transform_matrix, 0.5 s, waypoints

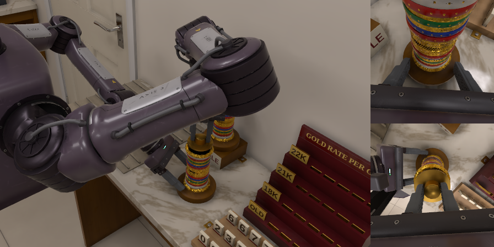R 465 -146 197, 1 0 -100, 66 -75 0, 29. L 447 -117 37, 36 -68 -64, -88 -47 -1, 77. Base. Camera -62 -659 797, 54 59 -61, 76 -65 5
right matrix: 0.755 0.656 0.007 0.465 0.656 -0.755 0.005 -0.146 0.008 0.001 -1.000 0.197; gripper: 0.029
left matrix: 0.291 -0.885 0.364 0.447 -0.565 -0.466 -0.681 -0.117 0.772 -0.007 -0.635 0.037; gripper: 0.077
base: 0.000 0.000 0.000

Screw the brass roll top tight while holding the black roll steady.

right matrix: 0.962 0.271 -0.002 0.464 0.271 -0.962 0.003 -0.149 -0.001 -0.004 -1.000 0.195; gripper: 0.044
left matrix: 0.302 -0.883 0.360 0.448 -0.571 -0.469 -0.673 -0.116 0.763 -0.002 -0.646 0.032
